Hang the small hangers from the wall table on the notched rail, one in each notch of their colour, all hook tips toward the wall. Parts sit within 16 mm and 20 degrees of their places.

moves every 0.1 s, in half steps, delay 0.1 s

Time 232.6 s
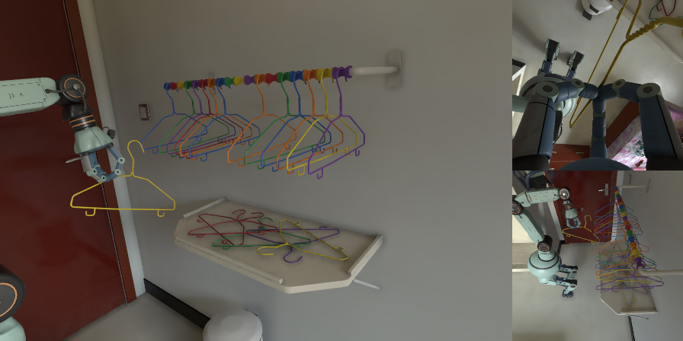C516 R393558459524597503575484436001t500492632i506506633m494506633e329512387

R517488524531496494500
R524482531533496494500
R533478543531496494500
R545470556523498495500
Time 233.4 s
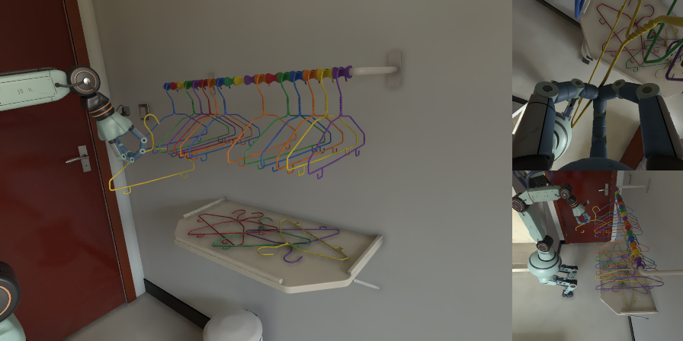C516 R408546478528590534577500437000t500492632i506506633m495506633e329510399

R533420539
R528416534
R524416531
R524422529
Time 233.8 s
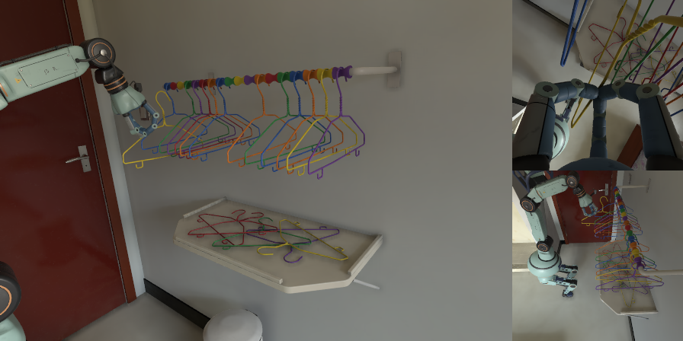C516 R415529487528590534577500437000t500492632i506506633m495506633e343510411

R526432530
R528452534
R529472538
R529496538
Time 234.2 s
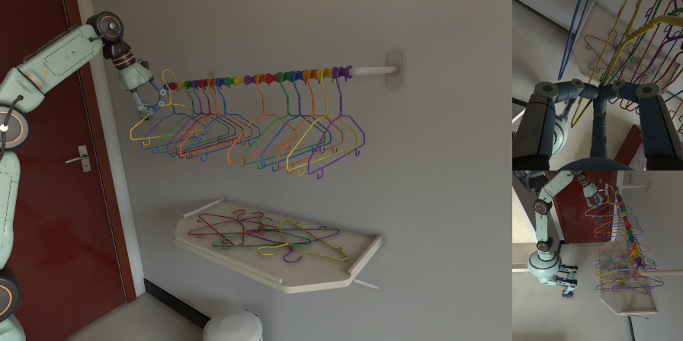C516 R421514494528590534577500437000t500492632i506506633m495506633e358515426

R527518536
R521528525
R514530516
R507526509
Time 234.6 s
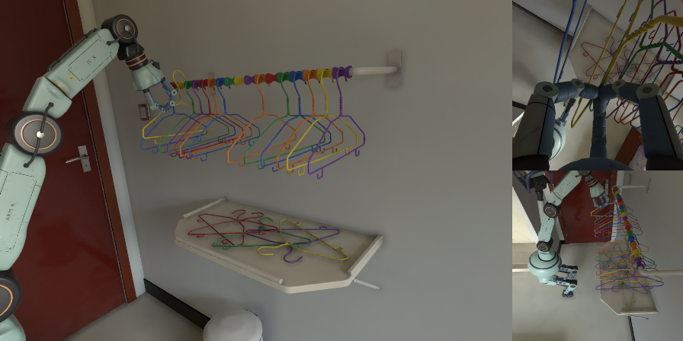C516 R427517502528590534577500437000t500492632i506506633m495506633e366520434

R503522504
R502514502
R502510500
R500504500
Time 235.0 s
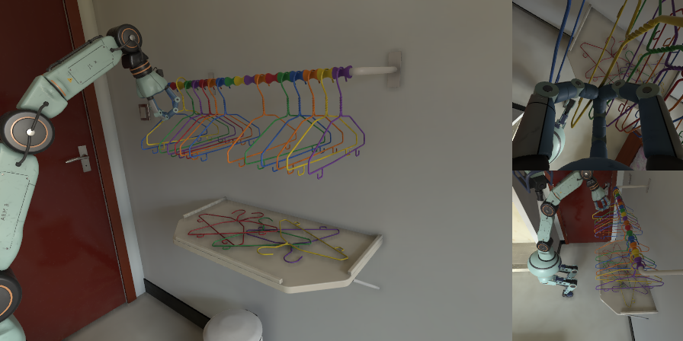C516 R428521503528590534577500437000t500492632i506506633m495506633e363518432

hold
hold
hold
R502502500t500515488i483487481m517487481
Rt500505494i493493490m507493490
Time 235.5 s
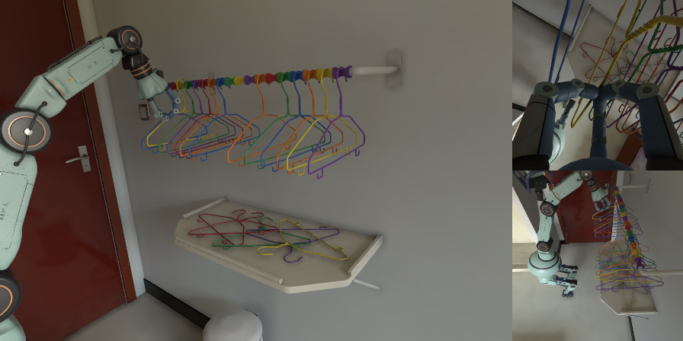C516 R428522503528590534577500437000t500492632i506506633m495506633e363518431

Rt500493500i505500498m494500498
R502500498t500489501i510503500m489503500
Rt500488502i512504501m489504501
R502502498t500493501i508504502
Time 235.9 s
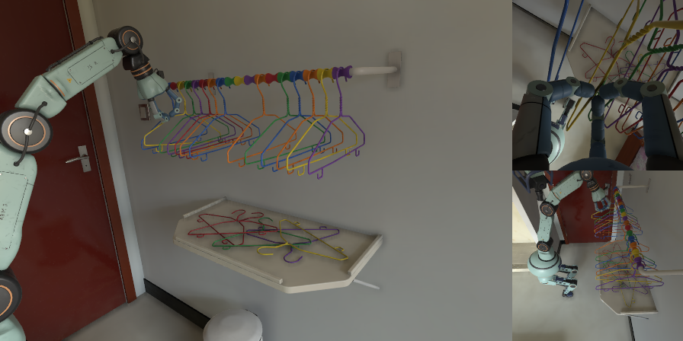C516 R428522503528590534577500437012t500484632i512507631m488507631e363518431

Rt500498500i503502501
R500500498t500501500
R497486494
R490472487
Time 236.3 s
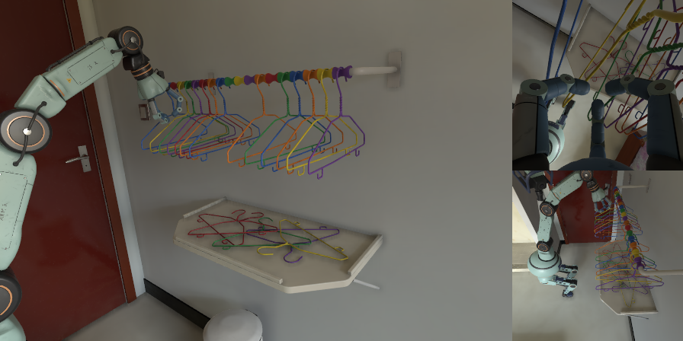C516 R428522503528590534577500437023t500481633i517510632m483510632e362518431

R471470478498504502500
R451478471494508503500
R434508463485510504500
R427544460481510504500
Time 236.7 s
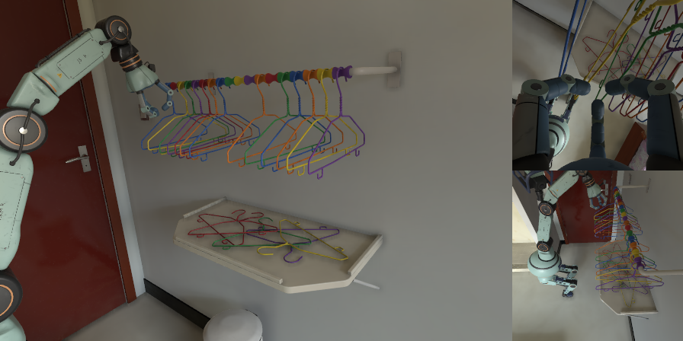C516 R421517497528591530575499434023t500481633i517510633m483510632e361517429

R427568458480506501500
R435580459480502497500
R442592464480500495500
R445600471481496493500
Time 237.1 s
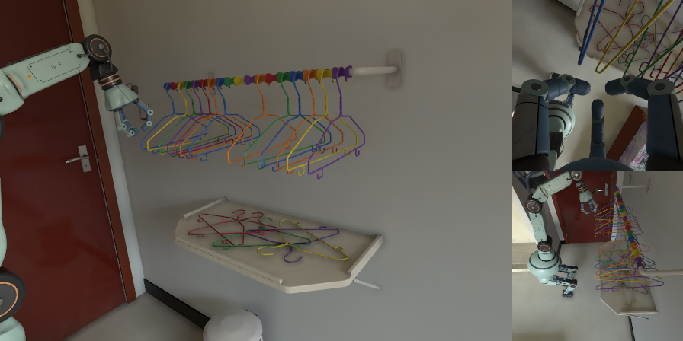C516 R406533488530594515572488432023t500481633i517510633m483510632e348511413

R450606485483490492500
R453612502485484490500
R459612519486480486500
R464608531488478484500
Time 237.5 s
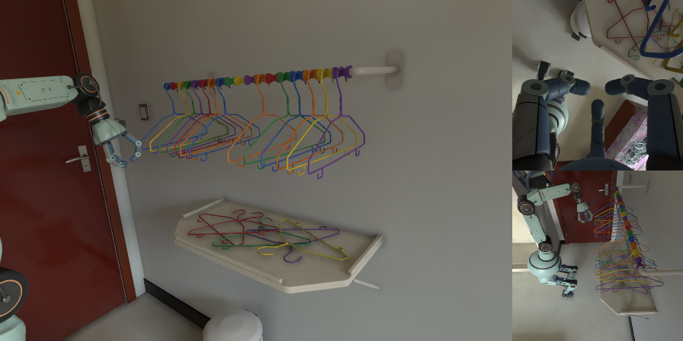C516 R395557486537593507576474440023t500481633i517510633m483510632e345510401

R472598541492476485500
R482580544498476486500
R489560537500480486500
R495540526501486490500
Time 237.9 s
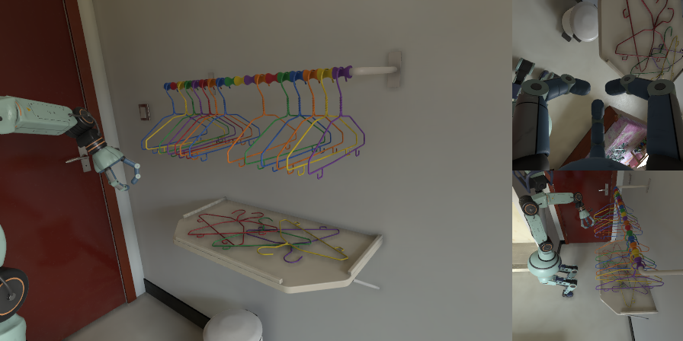C516 R390577495547588509581461456023t500481633i517510633m483510632e349511403

R498520514501492494500
hold
hold
hold
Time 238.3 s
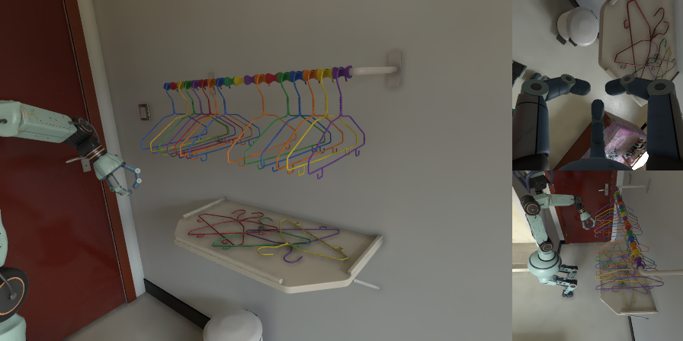C516 R390580497550586512581458460023t500481633i517510633m483510632e350511405

hold
hold
hold
hold
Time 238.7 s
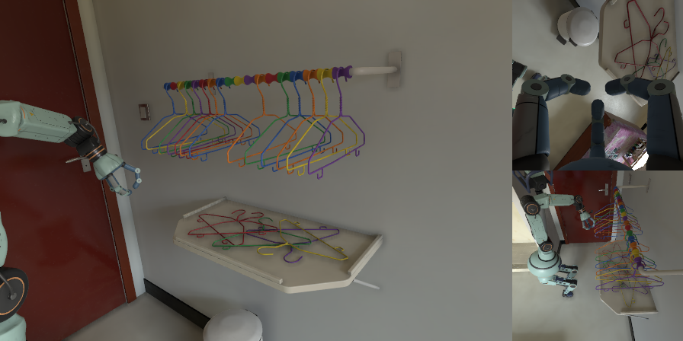C516 R390580497550586512581458460023t500481633i517510633m483510632e350511405

B500498500
B500496500
B500493500
B500490500
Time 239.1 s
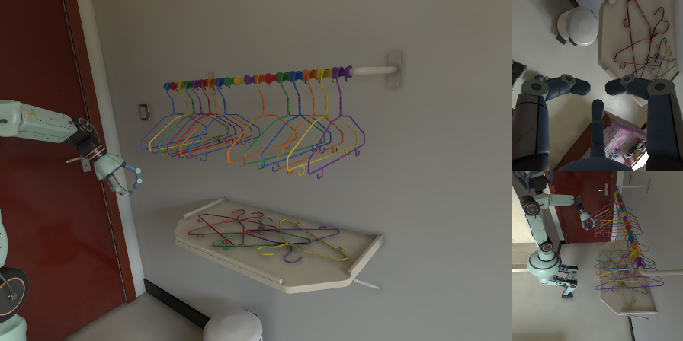C516 R391580496550586512581458460023t500481633i517510633m483510632e350511405

B500488500
B500485500
B500482500
B501479500
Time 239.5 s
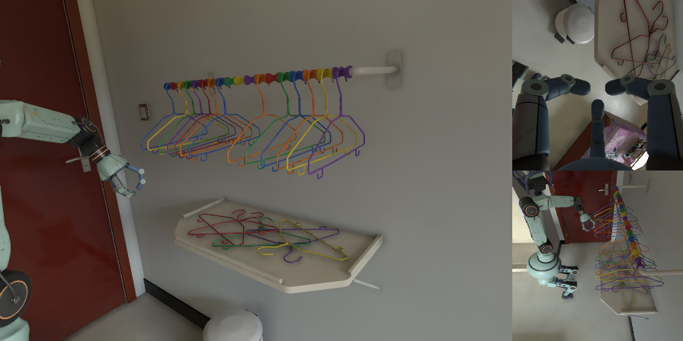C516 R395580493550586512581458460023t500481633i517510633m483510632e354511402

B501477500
B500475500
B500474500
B500471500
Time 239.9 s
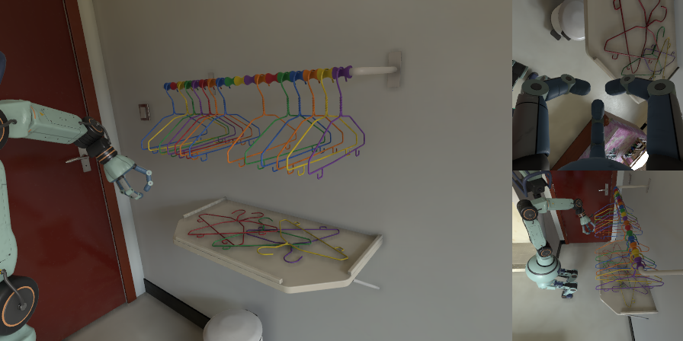C516 R404580487550586512581458460023t500481633i517510633m483510632e362511396

B501469500
B501468500
B500466501
B500465501
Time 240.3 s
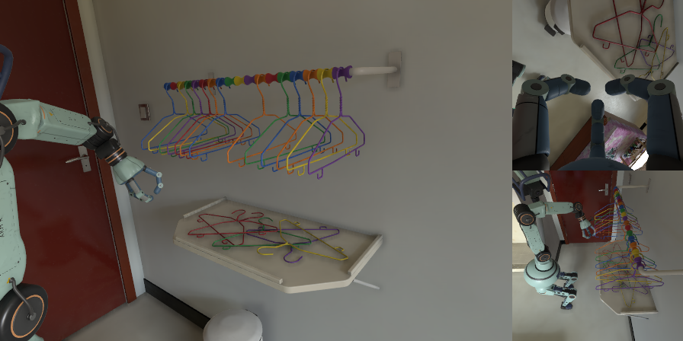C516 R415580479550586512581458460023t500481633i517510633m483510632e373511388

B501463500
B501463500
B500462500
B500461500
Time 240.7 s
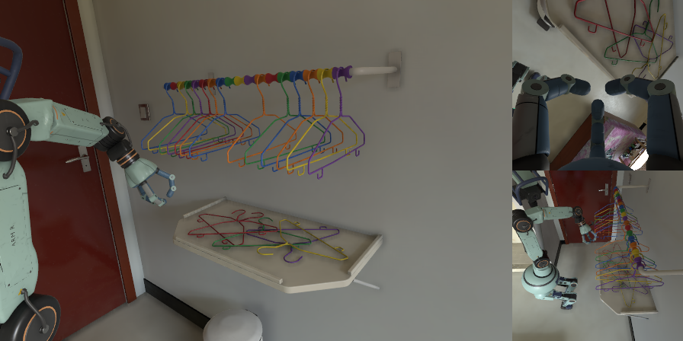C516 R428580469550586512581458460023t500481633i517510633m483510632e386511378

B501461500
B501460500
B501460500
B500461500
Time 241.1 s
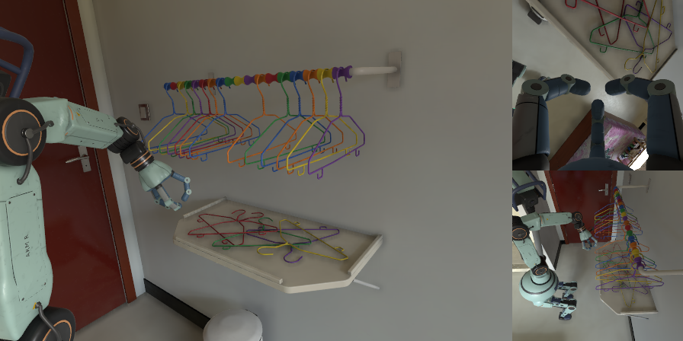C516 R442580458550586512581458460023t500481633i517510633m483510632e400511368

B500462500
B500463500
B501463500
B501464501
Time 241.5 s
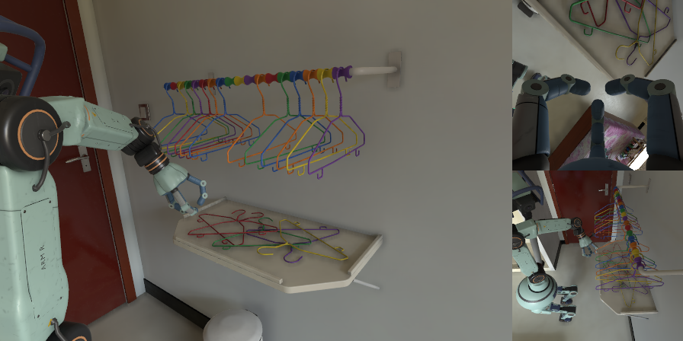C516 R455580448550586512581458460023t500481633i517510633m483510632e413511357

B501465501
B500467500
B500469500
B500470500
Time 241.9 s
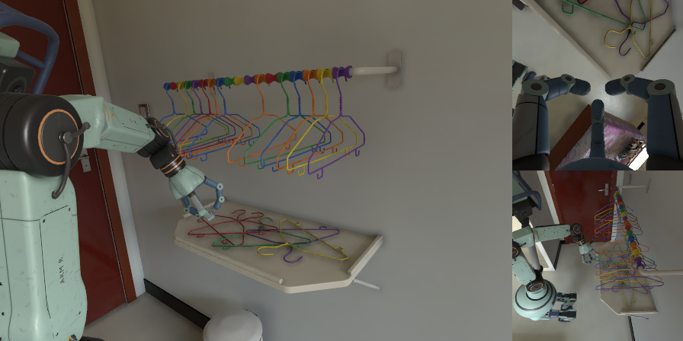C516 R467580439550586512581458460023t500481633i517510633m483510632e426511348

B501472500
B501474500
B500477500
B500479500
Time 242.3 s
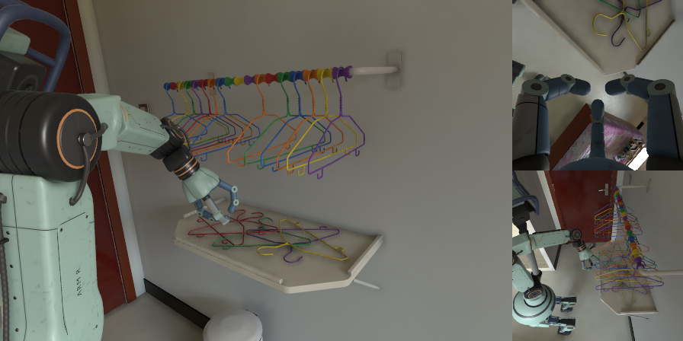C516 R477580432550586512581458460023t500481633i517510633m483510632e436511341

B500481500
B500484500
B500487500
B500489500
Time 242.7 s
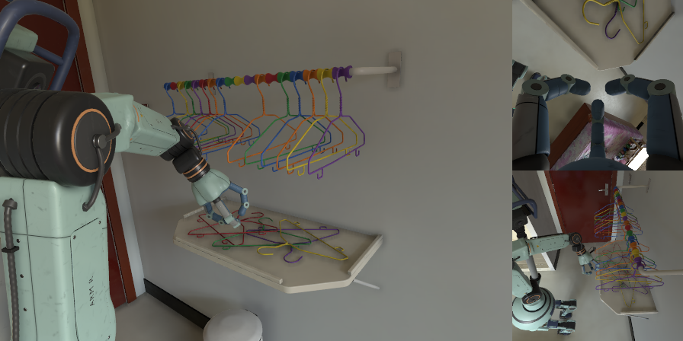C516 R483580427550586512581458460023t500481633i517510633m483510632e442511336

B500492500
B500495500
hold
hold
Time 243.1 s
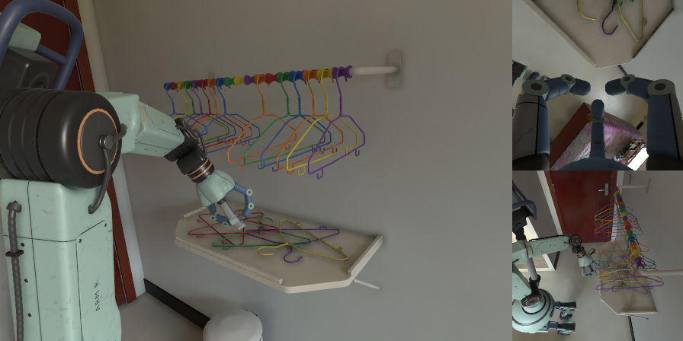C516 R486580425550586512581458460023t500481633i517510633m483510632e445511333

R500506514500494500500
R500514532500484500500
R501524551498476500500
R503532567498468500500
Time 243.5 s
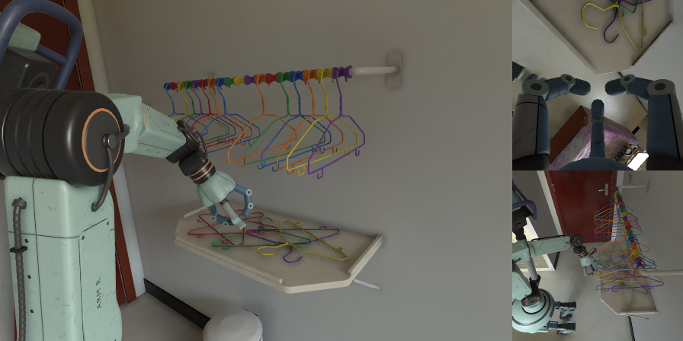C516 R485582430549586515584458467023t500481633i517510633m483510632e446511335

R505538583498462500500
R509542598496458499500
R512546605494458497500
R516546607494460497500
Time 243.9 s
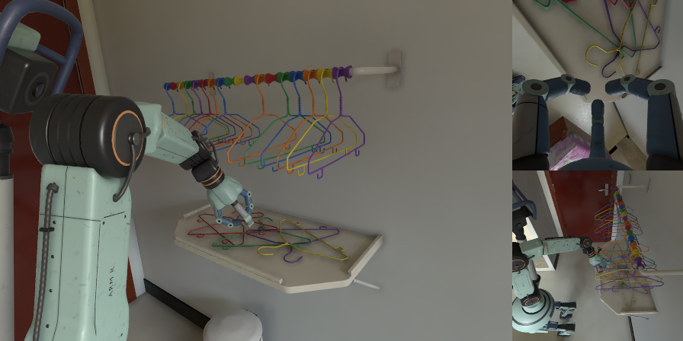C516 R487591449544586525590457493023t500481633i517510633m483510632e447513349

R516542605497458496500
R514538603497456492500
R513536603500452488500
R511532598504450486500
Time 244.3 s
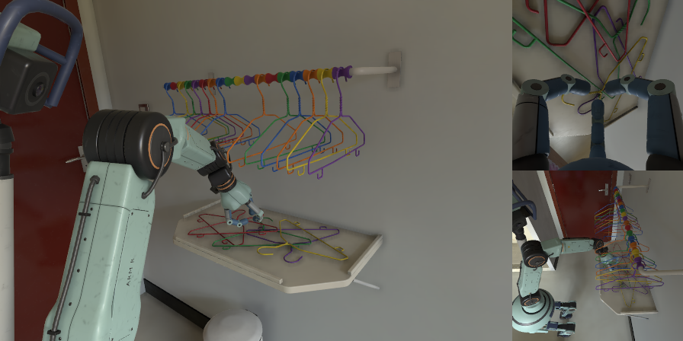C516 R490600473538586535585453523023t500481633i517510633m483510632e450519368

R513530597502450488500
R514532593497452490500
R507532584491460495500
R499528568484470500500
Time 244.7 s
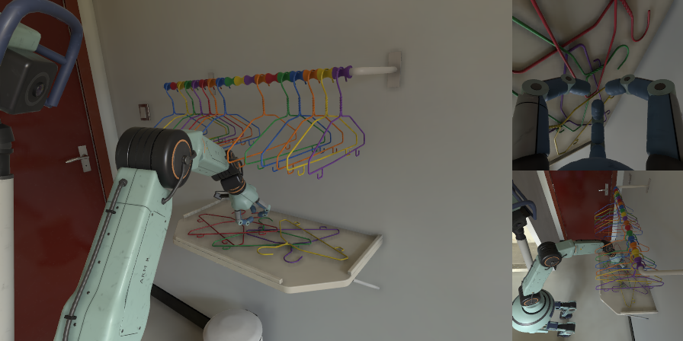C516 R493607493530584545567447552023t500481633i517510633m483510632e454528382

R496522548486482502500
R496516530488488502500
R496506514
hold
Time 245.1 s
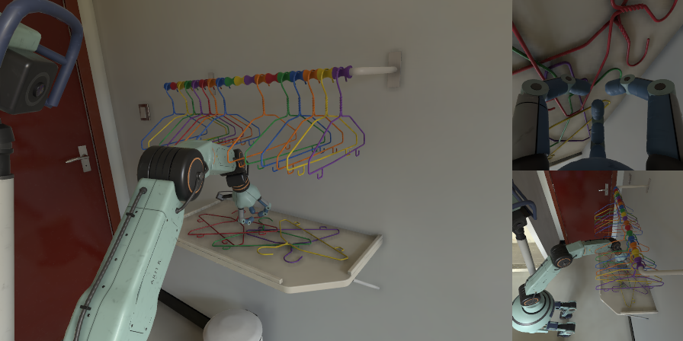C516 R492611503524589539560455566023t500481633i517510633m483510632e456539395

hold
R500500500
hold
R499506506498498500500
R500512512494496501500
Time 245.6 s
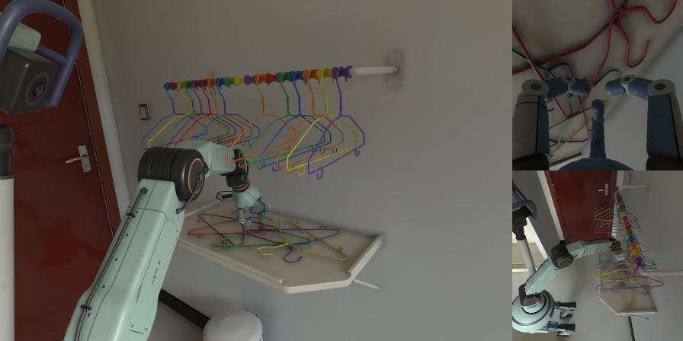C516 R492611503524589540560455566023t500481633i517510633m483510632e456539395

R501518522490496503500
R501524526486494502500
R499528522484494500500
R498526514484496498500
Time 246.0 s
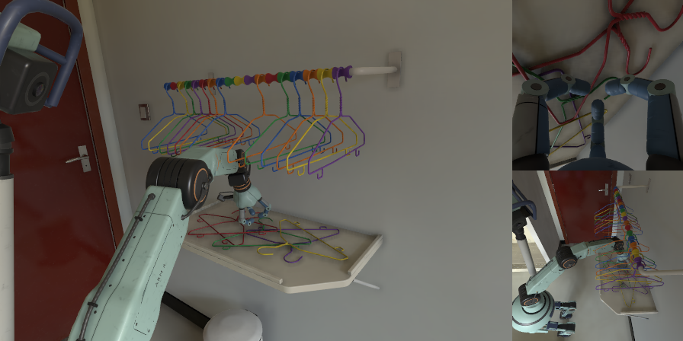C516 R492615507521592533558461571023t500481633i517510633m483510632e457548402

R497520508488498498500
R497514506492498499500
R500508502
hold
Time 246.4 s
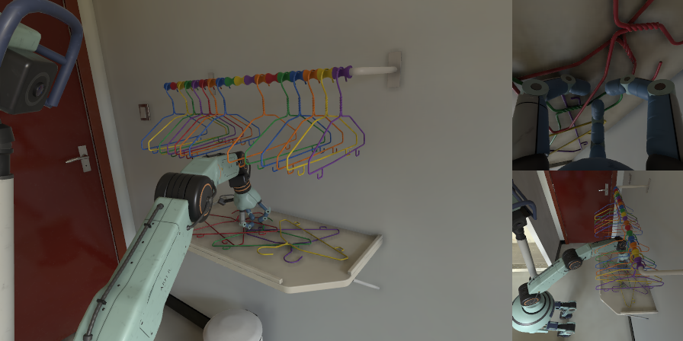C516 R491620509521594525556467576023t500481633i517510633m483510632e457557409

R500500500500500500500
hold
hold
Rt500505500i496497500m504498500
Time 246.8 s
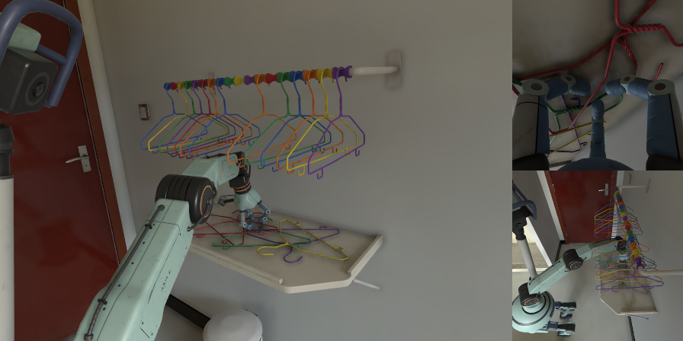C516 R491620509521595525556467576022t500481633i517510633m483510632e457558409

hold
Rt500505500i496497500m504498500
Rt500504500i495498500m504497500
Rt500504500i495498500m504497500
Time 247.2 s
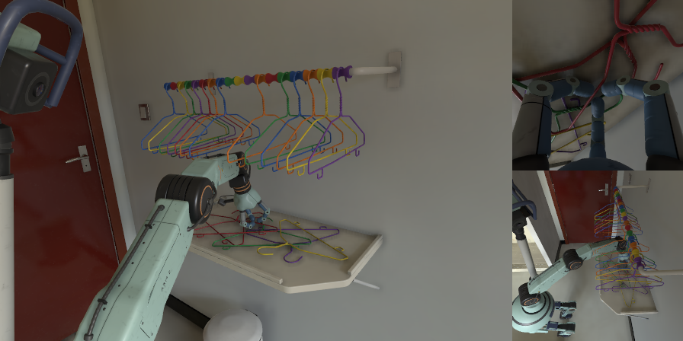C516 R491620509521594525556467576013t500487633i513507633m487508632e457558409

Rt500504500i495498500m504497500
Rt500504500i496497500m504498500
Rt500500499i496497500m504498500
Rt500499500i495497500m504497500
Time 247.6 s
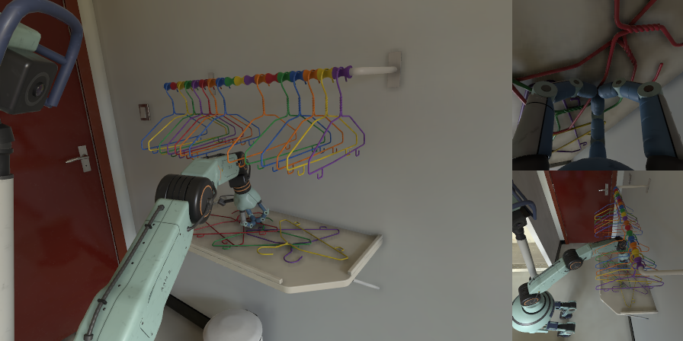C516 R491620509521594525556467576004t500490633i508505633m491505633e457558409

Ri496497499m505497499
Rt500504498i495497496m504497496
Rt500505497i496497495
Rt500506497i495497495m504498496
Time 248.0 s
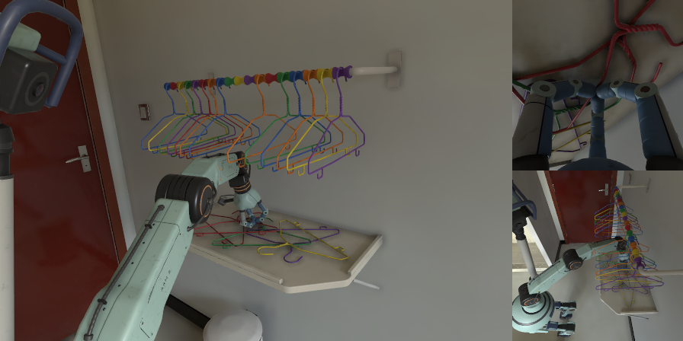C516 R491620509521594525556467576001t500490633i506504633m493504633e457558409

R502498500t500505498
R502494498502502498500
R503490496506502499500
R503486494508502497500
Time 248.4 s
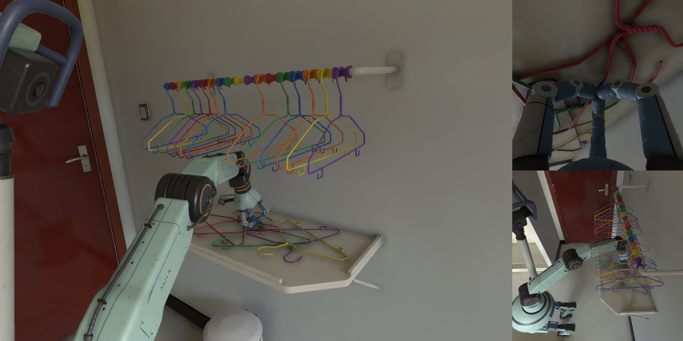C516 R491619509522594526557466575001t500491633i506505633m493505633e457557409

R505482493511504495500
R505476491515506496500
R508470483521508497500
R510466473527512496500
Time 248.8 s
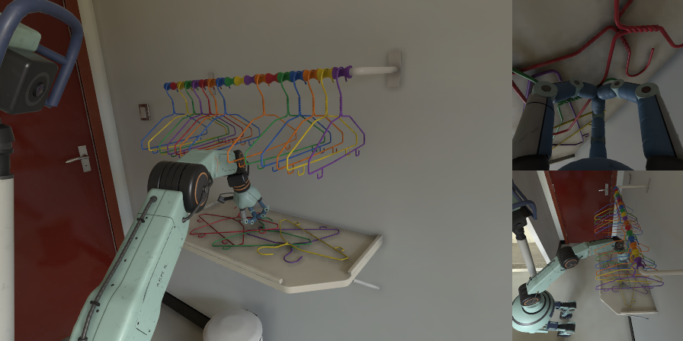C516 R493615507526590534558457569001t500491633i506505633m493505633e457549403

R510462459533516498500
R507456444534520501500
R503448430530524502500
R497446419524524503500
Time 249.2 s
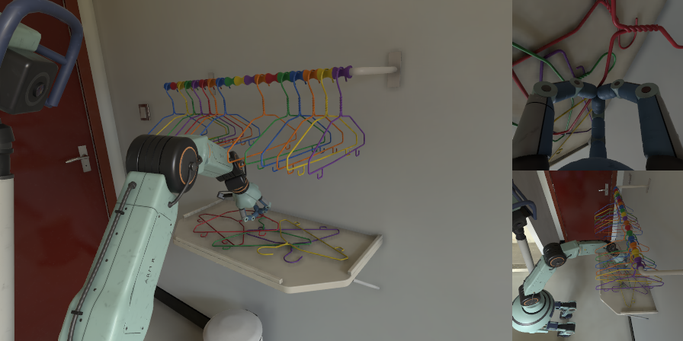C516 R495605497533580551565442549001t500491633i506505633m493505633e455532388

R491448414516522502500
R486450409508524501500
R482452407500524500500
R480454405496524499500
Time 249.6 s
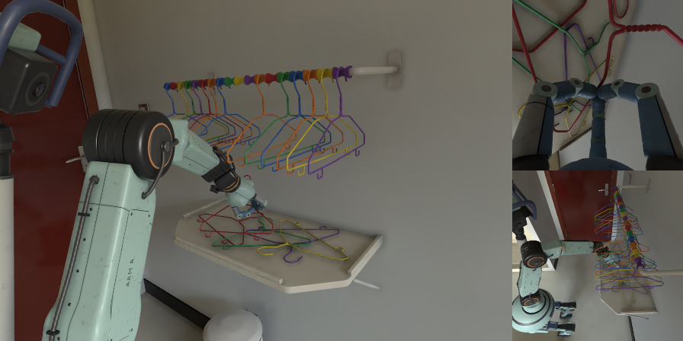C516 R492594478541574553573438530001t500491633i506505633m493505633e451519367

R479458402492526501500
R476460406490526501500
R474462408488528502500
R472464407487530504500
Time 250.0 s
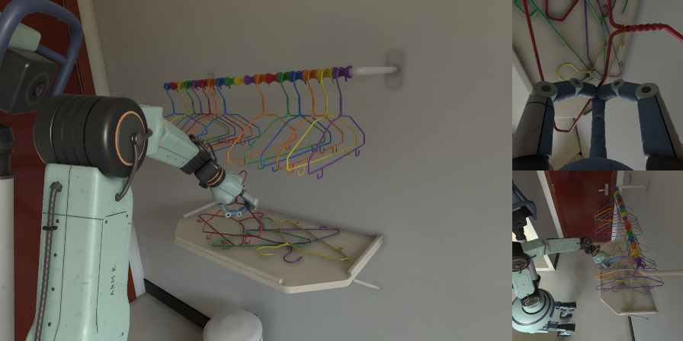C516 R488584457550576542577439519001t500491633i506505633m493505633e447513350

R475468418487530506500
R477476432489526509500
R483484449491520509500
R486490466493514507500
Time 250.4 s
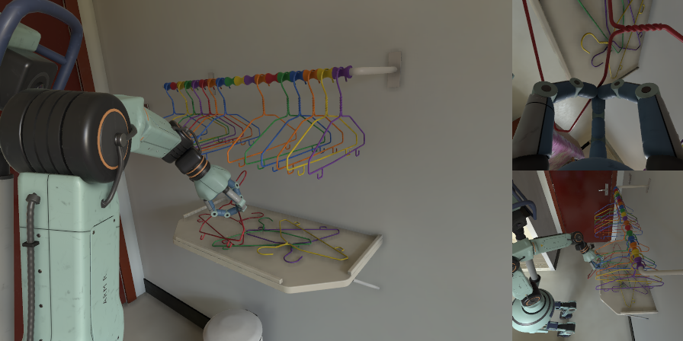C516 R483579440552581526583444507001t500491633i506505633m493505633e446511339

R492494483496508503500
hold
hold
R500500500498500502500
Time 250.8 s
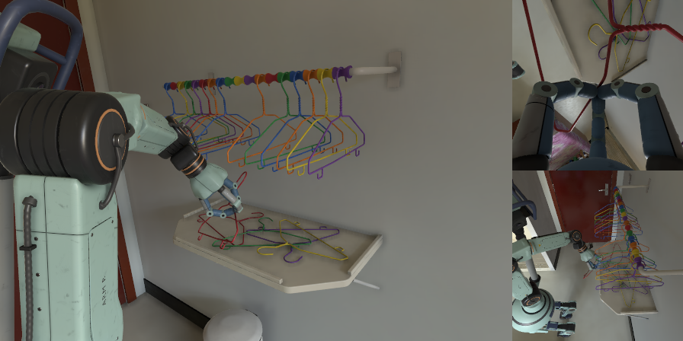C516 R481577436552583522584446504001t500491633i506505633m493505633e447511337

R500500500
hold
hold
R493494491500504502500
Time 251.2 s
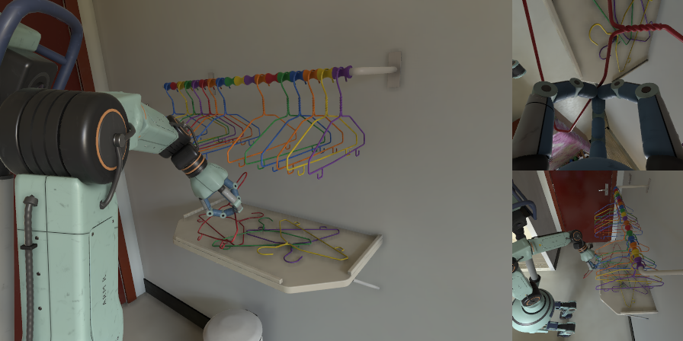C516 R481578436551583521585447504001t500491633i506505633m493505633e447511337

R487486480501508506500
R480482467500512512500
R476482456498516518500
R475488448497524524500
